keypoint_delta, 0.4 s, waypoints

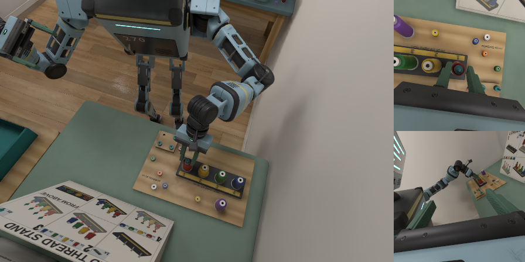R -459 463 523, 93 11 -34, -36 36 -86, 110. L 5 677 243, -19 89 -42, -91 0 41, 32. Base. Camera 778, 5 88 47, 100 -6 0

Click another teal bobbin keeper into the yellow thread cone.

R500499500 L490480531500500498500500498 B500500500
